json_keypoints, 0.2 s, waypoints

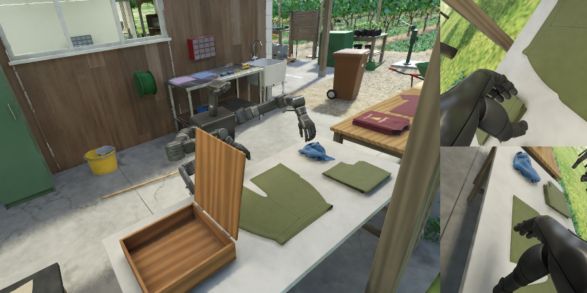R 337 -25 123, 9 -3 -100, 34 94 0, 96, tips 15 -12 123, 21 106 124, 4 106 125, -13 107 122, -28 104 102. L 571 305 238, 4 7 -100, -92 40 0, 49, tips 15 -15 124, 21 -79 126, 4 -79 125, -12 -80 122, -28 -82 109. Base. Camera 1461 -901 982, -74 49 -47, 59 80 -9
{"right": {"points": [326.5, -21.3, 242.7, 316.7, -79.4, 123.2, 356.7, 29.5, 123.2], "thumb": [15.0, -12.1, 123.1], "index": [21.1, 105.7, 124.2], "middle": [4.0, 106.3, 125.3], "ring": [-12.5, 106.7, 121.6], "little": [-28.1, 104.4, 102.2]}, "left": {"points": [566.7, 296.6, 358.1, 539.3, 318.9, 238.3, 602.7, 291.1, 238.7], "thumb": [15.3, -14.9, 124.2], "index": [21.0, -79.0, 125.5], "middle": [4.2, -79.4, 125.1], "ring": [-12.4, -80.1, 121.6], "little": [-27.5, -81.8, 109.5]}, "base": [0.0, 0.0, 0.000]}

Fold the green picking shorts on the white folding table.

{"right": {"points": [326.6, -21.4, 242.5, 316.8, -79.6, 123.0, 356.7, 29.3, 123.1], "thumb": [14.9, -12.0, 123.1], "ring": [-12.6, 106.7, 121.6]}, "left": {"points": [596.0, 268.7, 328.4, 571.9, 294.2, 208.5, 633.4, 261.9, 209.4], "thumb": [15.5, -14.6, 124.3], "index": [20.9, -78.9, 125.6], "middle": [4.1, -79.8, 125.4], "ring": [-12.4, -79.9, 121.6], "little": [-27.6, -82.1, 109.6]}}
